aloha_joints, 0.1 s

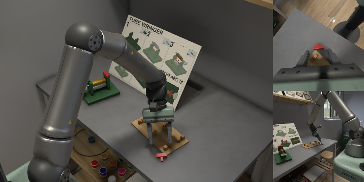R joints -21 30 -21 113 -17 58 -28, 446 -62 928, -28 -42 -86, -66 73 -14, 58. Torso joints 514. Camera -186 -593 1823, 54 56 -63, 72 -70 0
[-0.359, 0.528, -0.361, 1.966, -0.293, 1.009, -0.485, 0.53, 0.514]

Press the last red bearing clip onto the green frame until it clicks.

[-0.354, 0.541, -0.365, 1.980, -0.310, 0.981, -0.488, 0.53, 0.514]
